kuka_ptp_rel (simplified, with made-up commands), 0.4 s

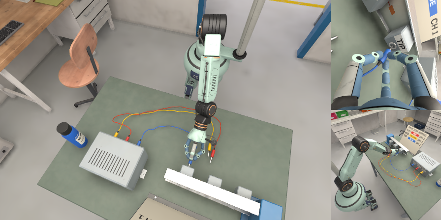R joints -14 35 98 41 -16 26, 694 135 82, 80 3 -60, 33 -86 40, 14, tips 0 -16 146, 11 6 145, -14 8 147. Torso joints 292. Base. Camera 955 168 1005, -43 -24 -87, -38 92 -7

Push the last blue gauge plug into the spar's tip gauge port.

PTP_REL {A1 -0.37, A2 1.42, A3 2.65, A4 -10.71, A5 -8.06, A6 11.17}
GRIP(0.0)
